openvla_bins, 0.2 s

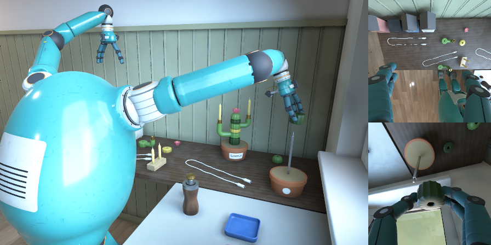R 432 -24 1006, 36 93 4, 57 -25 78, 44, tips 0 -30 145, 12 30 146, -12 32 146. L -386 -324 1364, 1 95 30, 90 12 -43, 126, tips 0 75 145, 12 -74 147, -12 -74 147. Base. Camera 1319, -1 -95 -30

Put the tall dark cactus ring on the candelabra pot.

118 139 117 129 128 127 59 128 128 128 128 128 128 128 128 128 128 128 128 128 128 128 255 128 128 128 128 128 128 128 128 128 128 128 128
